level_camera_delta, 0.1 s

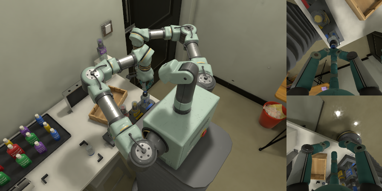R -43 927 1011, 0 100 0, 71 0 -70, 28, tips 0 -22 147, 19 11 146, -19 11 147. L -5 879 794, 0 100 1, -77 0 64, 0, tips 0 4 146, 5 -4 146, -6 -5 147. Base. Camera 1958, -1 77 64, 100 2 0

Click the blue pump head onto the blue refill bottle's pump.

R500501501500500500499i500500500m499500500 L500515499499500500547t500470478i466521466m537523462 B500500500
